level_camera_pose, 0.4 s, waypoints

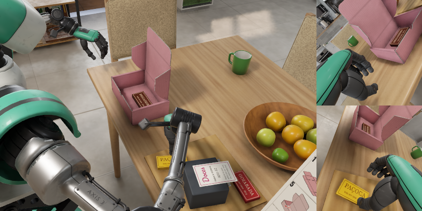R 59 729 672, 0 100 2, -10 -2 99, 64, tips 15 8 124, 21 86 126, 4 86 125, -12 86 121, -27 89 109. L -234 724 1150, 31 95 -5, -94 31 16, 26, tips 15 -26 124, 21 -67 125, 4 -68 126, -13 -68 122, -27 -70 109. Base. Camera 1591, 2 65 76, 100 -3 0
R515682418500600502490498599064t500500500i500500500m500500500r500500500l500500500 L441681537531595495406531516026t500500500i500500500m500500500r500500500l500500500 B500500500

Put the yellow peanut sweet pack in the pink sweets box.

R515703417500600502490498599064 Li500501500r500499500
